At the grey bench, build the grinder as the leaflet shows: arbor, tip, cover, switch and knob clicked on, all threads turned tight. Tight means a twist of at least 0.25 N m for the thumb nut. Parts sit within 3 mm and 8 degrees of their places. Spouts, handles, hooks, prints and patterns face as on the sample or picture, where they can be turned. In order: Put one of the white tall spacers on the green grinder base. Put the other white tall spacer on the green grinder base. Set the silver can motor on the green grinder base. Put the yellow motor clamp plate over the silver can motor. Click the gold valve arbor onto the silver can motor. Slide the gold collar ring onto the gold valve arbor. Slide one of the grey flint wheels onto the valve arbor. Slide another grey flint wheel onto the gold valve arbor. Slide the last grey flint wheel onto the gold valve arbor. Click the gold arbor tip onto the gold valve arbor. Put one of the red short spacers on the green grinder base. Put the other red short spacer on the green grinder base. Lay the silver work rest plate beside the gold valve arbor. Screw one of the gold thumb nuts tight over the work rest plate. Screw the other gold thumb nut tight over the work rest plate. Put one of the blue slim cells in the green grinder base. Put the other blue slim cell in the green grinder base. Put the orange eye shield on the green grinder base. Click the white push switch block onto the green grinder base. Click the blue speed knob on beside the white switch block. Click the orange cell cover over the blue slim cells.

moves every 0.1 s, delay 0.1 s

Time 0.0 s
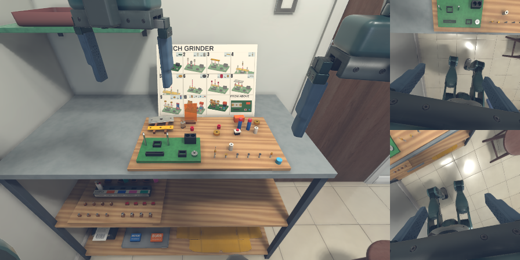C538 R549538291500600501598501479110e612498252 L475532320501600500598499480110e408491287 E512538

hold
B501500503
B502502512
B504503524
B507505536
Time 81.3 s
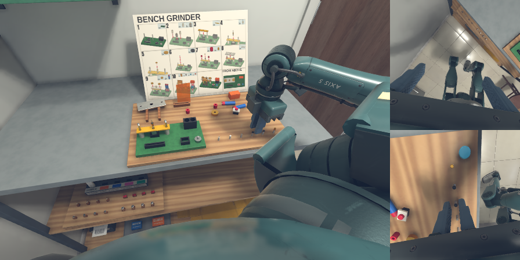C546 R548601346501600500531500405016e609552302 L410529264501600501576499565110e395488191 E460546

R500504500
R500508500
R500507500
R500503500
R500501500
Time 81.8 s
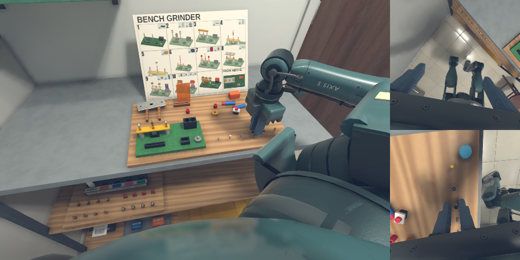C546 R548604346501600500531500405016e609552302 L410529264501600501576499565110e395488191 E460546

R500500500500500501484
R500500500
hold
hold
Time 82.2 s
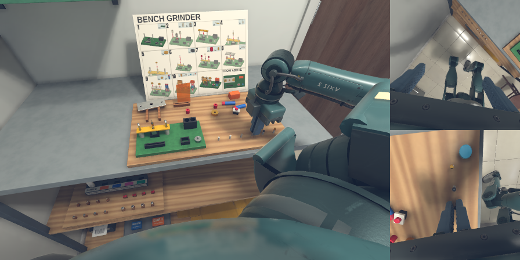C546 R548604346500600500531500405006e609552302 L410529264501600501576499565110e395488191 E460546

hold
hold
R500494500
R499488500
R495483500
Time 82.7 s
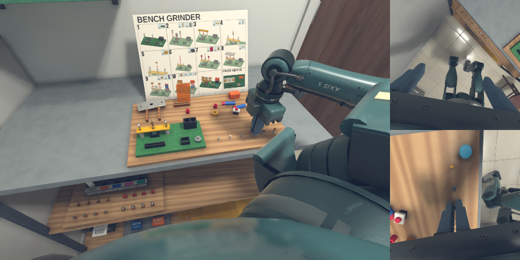C546 R548603346500600500531500405006e609552302 L410529264501600500576499565110e395488191 E460546

R488480500
R476478499500500499500
R464478498
R457481498
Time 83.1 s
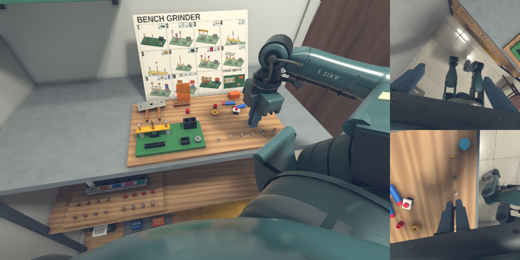C546 R542595346500600500531500405006e606549307 L410529264501600501576499565110e395488191 E460546

R454485499
R452488499
R452490498
R452492498e461470529
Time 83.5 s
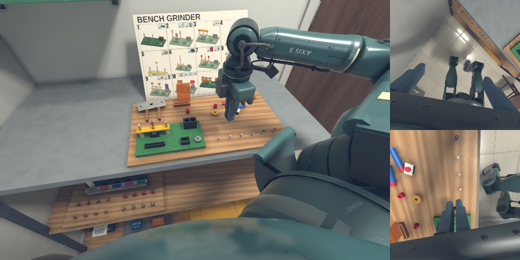C546 R522587345501600501531500405006e594537324 L410529264501600500576499565110e395488191 E460546

R451493498
R451493499
R451495499
R451496499
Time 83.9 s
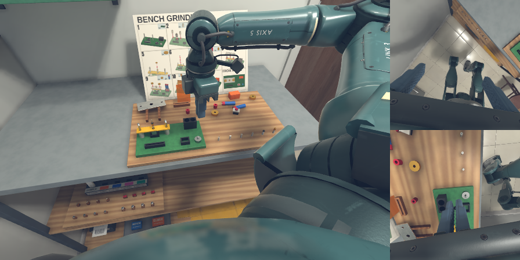C546 R501584345501600501531500405006e576525336 L410529264501600501576499565110e395488191 E460546

R451498498
R453500499e453489509
R456502499e456489505
R468505499e468496503
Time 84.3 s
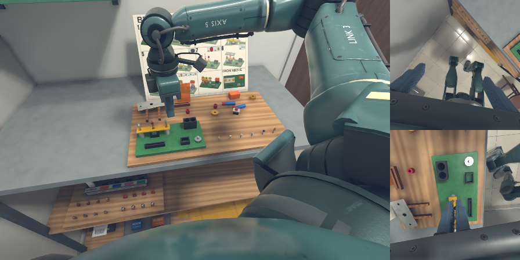C546 R480583344500600500531500405006e554519341 L410529264501600500576499565110e395488191 E460546

R479507499
R490506500
R497504500
R500503501
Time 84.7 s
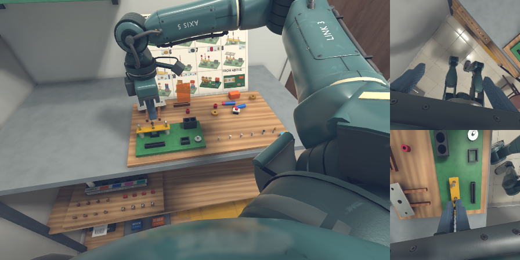C546 R469585343500600501531501405006e544518342 L410529264501600500576499565110e395488191 E460546

hold
R501501500
hold
hold
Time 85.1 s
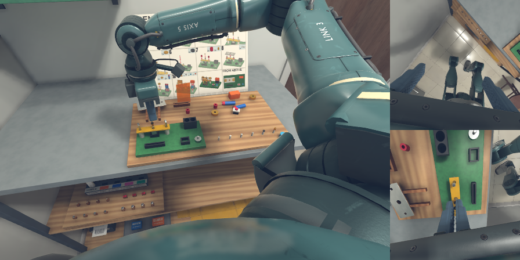C546 R469586344500600501531501405006e544518343 L410529264501600501576499565110e395488191 E460546

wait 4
R500501500500497500500
R500502500500495500500
R500503500500496500500
R500504500
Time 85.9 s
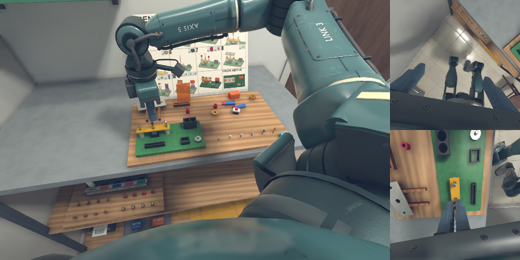C546 R469587344500600501535501406006e544519343 L410529264501600501576499565110e395488191 E460546

hold
hold
hold
R500504500
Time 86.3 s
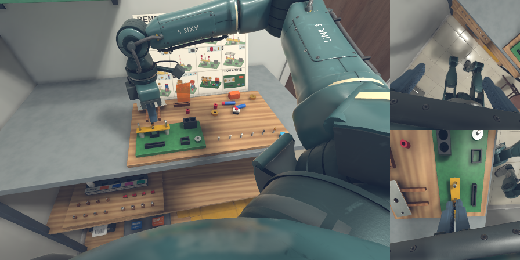C546 R469588344500600501536501407006e544519343 L410529264501600501576499565110e395488191 E460546

R500508500
R500507500
R500504500500500501510
hold
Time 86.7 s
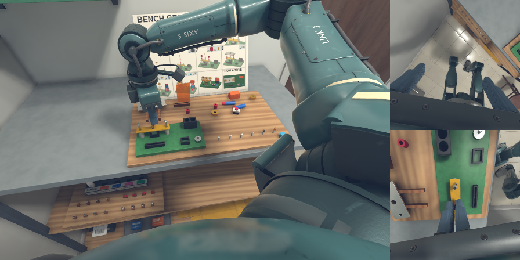C546 R469590344500600501536501407007e543520343 L410529264501600500576499565110e395488191 E460546

hold
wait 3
R500496500
R500492500
R500488500
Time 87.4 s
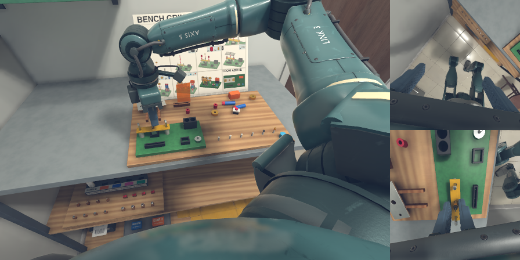C546 R469590344499600501536501407016e544520343 L410529264501600500576499565110e395488191 E460546

R502486500
R511488501
R523491501
R537494502500501500500
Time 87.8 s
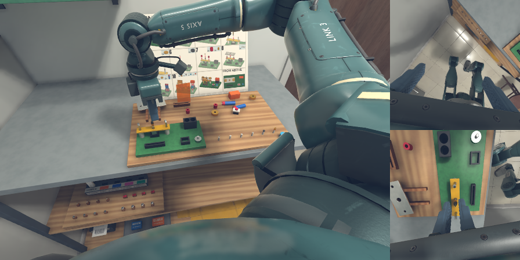C546 R471585344499600501536501407016e547519342 L410529264501600501576499565110e395488191 E460546

R548497502e546503491
R553500502500501499500e551509488
R554502502e552516485
R554503503500501500500e552520480
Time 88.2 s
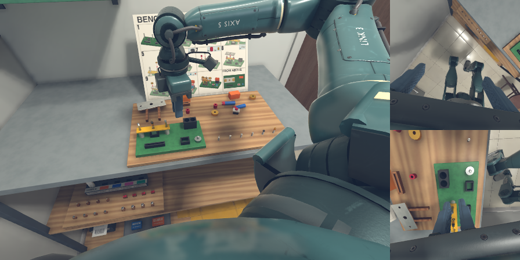C546 R490583345499600501535501406016e566521339 L410529264501600501576499565110e395488191 E460546

R553504502
R553506502499501499500
R554508503
R553509503500501499500
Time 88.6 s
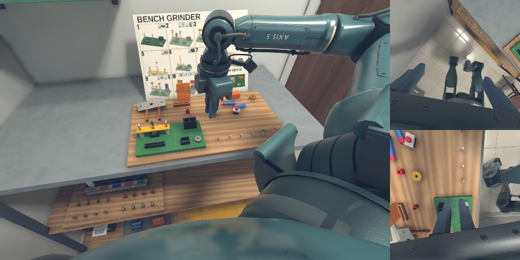C546 R514585346499600500534501406016e588532329 L410529264501600501576499565110e395488191 E460546

R553509503
R553511503500501499500
R552514503500501499500
R549518503500501499500
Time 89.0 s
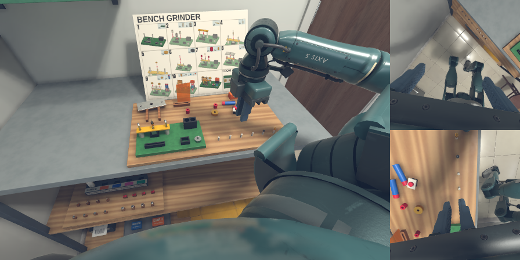C546 R537589347500600500532500405016e604546312 L410529264501600501576499565110e395488191 E460546

R543521503
R531521502500501499500
R518519501
R507512501
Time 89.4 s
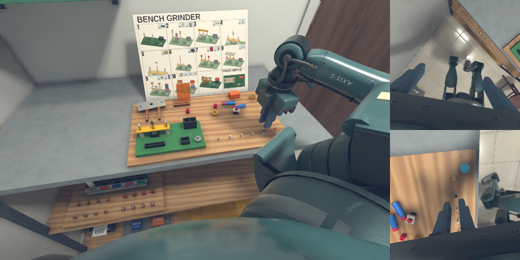C546 R556598348500600500531500405016e611554297 L410529264501600501576499565110e395488191 E460546

R502506501
R500502500
hold
hold
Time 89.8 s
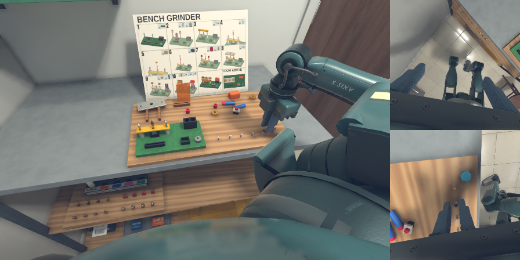C546 R558601348501600500531500405016e611554296 L410529264501600501576499565110e395488191 E460546

R499504500
R499508500
R500507500
hold
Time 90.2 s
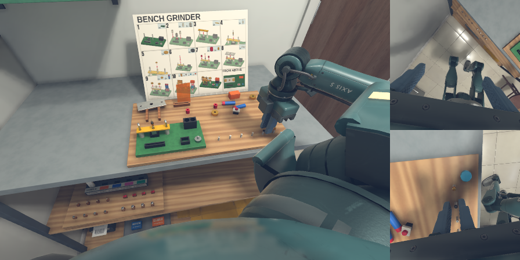C546 R557603348501600500531500405016e611554296 L410529264501600500576499565110e395488191 E460546

R500501500
R500501500500500501485
hold
hold
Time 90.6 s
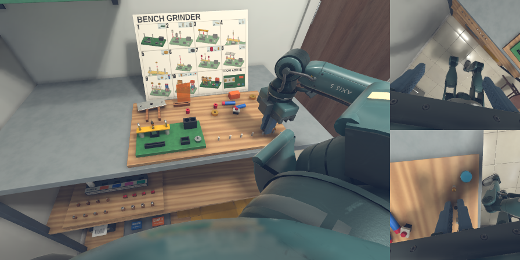C546 R558604348500600500531500405007e612554295 L410529264501600501576499565110e395488191 E460546

hold
hold
hold
R500494500
R499487500
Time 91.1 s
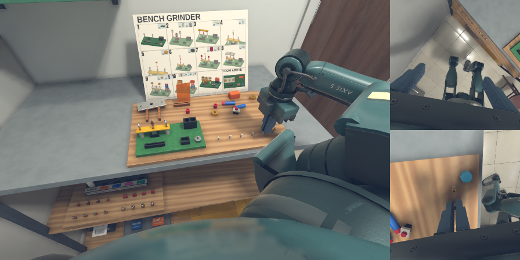C546 R558604348500600500531500405006e612554295 L410529264501600500576499565110e395488191 E460546

R493482499
R485479499
R471477499
R458478498
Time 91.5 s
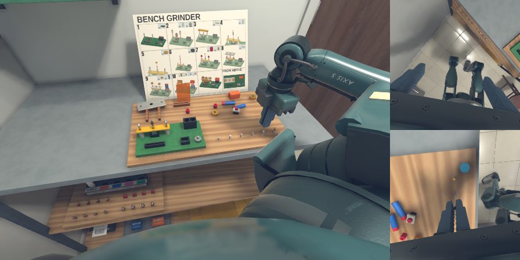C546 R553595347500600500531500405006e611552298 L410529264501600501576499565110e395488191 E460546

R451482498
R448486497500500500500
R448489497
R447490497
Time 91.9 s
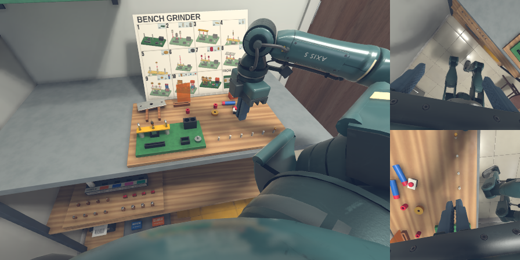C546 R531588346501600500531500405006e602543315 L410529264501600500576499565110e395488191 E460546

R447491498e460470535
R447493498e456471532
R447494498e453474528
R447496497e451478524
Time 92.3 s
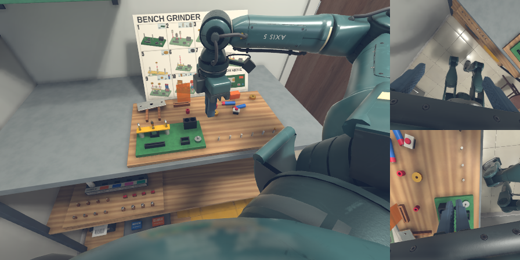C546 R507584345500600500531500405006e584530331 L410529264501600501576499565110e395488191 E460546

R447496498e448481520
R446498498e448484516
R447500499e448488512
R451502499e452492508
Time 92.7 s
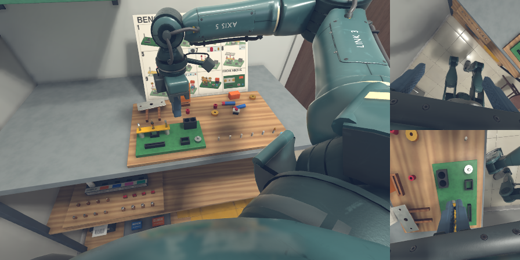C546 R484583344500600500531500405006e562522340 L410529264501600500576499565110e395488191 E460546

R462504498
R476507499
R489506500
R497504501
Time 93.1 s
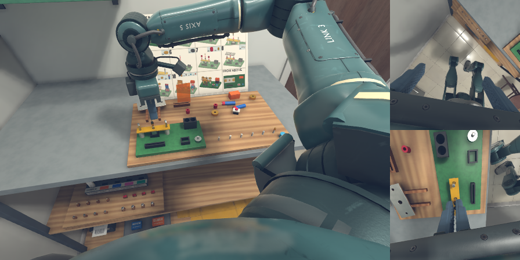C546 R469585344500600500531501405006e545520343 L410529264501600501576499565110e395488191 E460546

R500503501
R501503500
hold
hold
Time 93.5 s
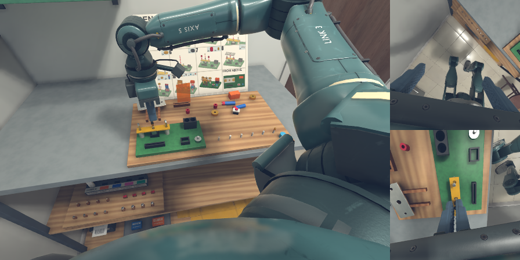C546 R469587344500600501531501405006e544520343 L410529264501600501576499565110e395488191 E460546

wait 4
R500501500500494500500
R500502500500489500500
R500503500500492500500
R500504500
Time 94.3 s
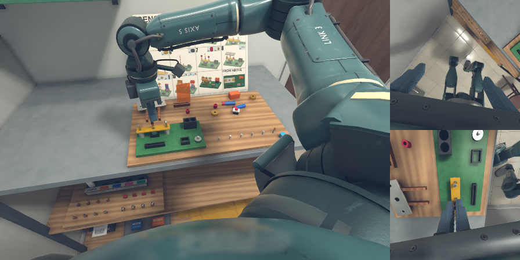C546 R469587344500600501539501408006e544521343 L410529264501600501576499565110e395488191 E460546

hold
hold
hold
R500502500
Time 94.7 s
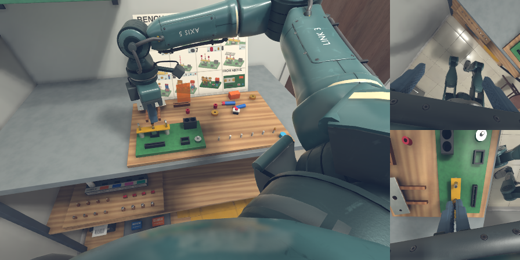C546 R469588344500600501541501409006e544521343 L410529264501600501576499565110e395488191 E460546

R500505500
R500505500
R500503500500500500510
hold
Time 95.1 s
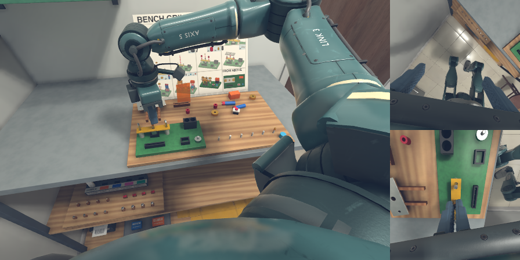C546 R469590344499600501541501409006e544522343 L410529264501600500576499565110e395488191 E460546

hold
hold
hold
hold
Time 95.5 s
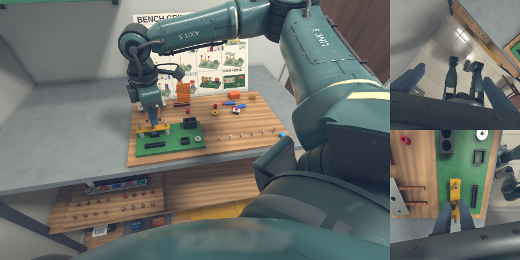C546 R469590344499600501541501409016e544522343 L410529264501600501576499565110e395488191 E460546

R500499500
R500498500
R500494500
R500492500
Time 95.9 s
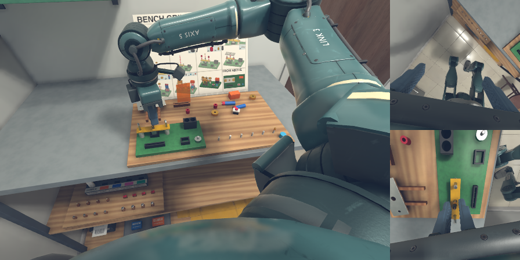C546 R469589344500600501541501409016e544522343 L410529264501600500576499565110e395488191 E460546

R500494500
hold
hold
hold
R500498500
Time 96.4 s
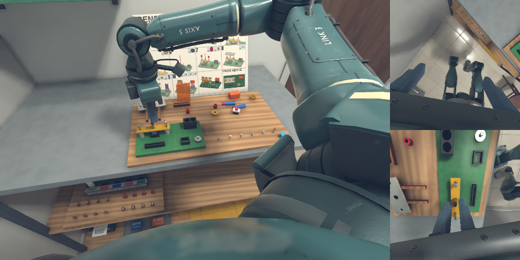C546 R469587344499600501541501409016e544521343 L410529264501600501576499565110e395488191 E460546

R501495500
R508493501
R517493501
R531494502500501500500
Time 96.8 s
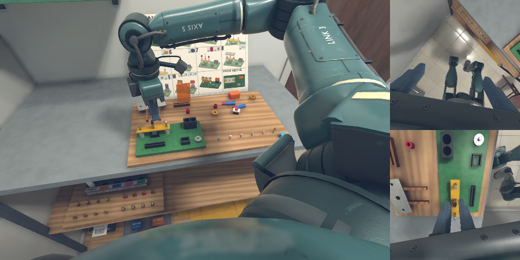C546 R472585344500600501541501409016e546521343 L410529264501600501576499565110e395488191 E460546

R544496502500502500500
R551498503e550507489
R552500503500501500500e551509485
R553502502500502499500
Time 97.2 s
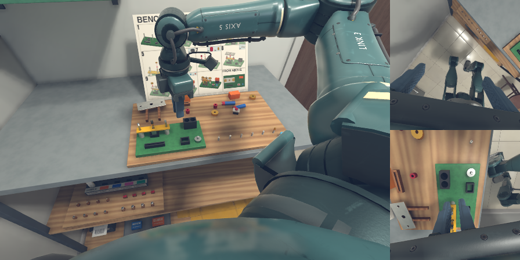C546 R491583345499600501539501408016e564523340 L410529264501600501576499565110e395488191 E460546

R554503503
R554503503499502499500
R553504503
R552505503500501500500
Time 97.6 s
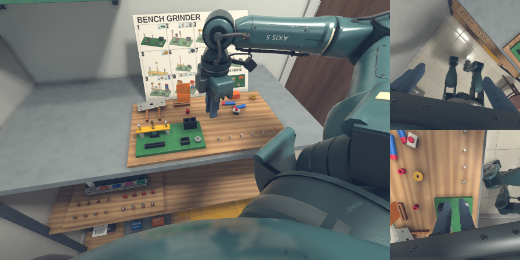C546 R514585346500600500536500407016e586531330 L410529264501600501576499565110e395488191 E460546

R553506504501502500500
R553507504500502499500
R552508503500502499500e527529461
R552510504e522528461
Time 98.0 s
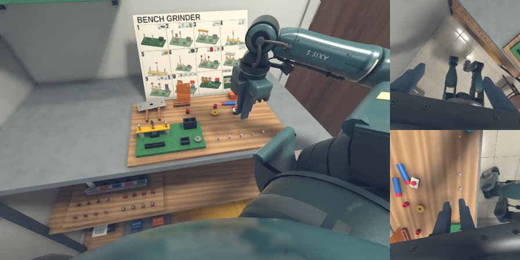C546 R538588348500600500534500406016e602543315 L410529264501600501576499565110e395488191 E460546

R551512504500501499500e518522462
R549516503500502499500e516510463
R544518502e513499468
R532518502500501499500e510497476
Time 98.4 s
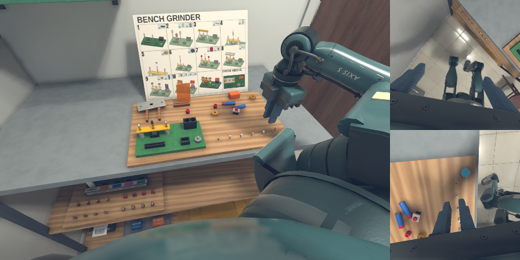C546 R560594349500600500532500405016e611553298 L410529264501600501576499565110e395488191 E460546

R518517502500501500500
R507512501
R502506500
hold
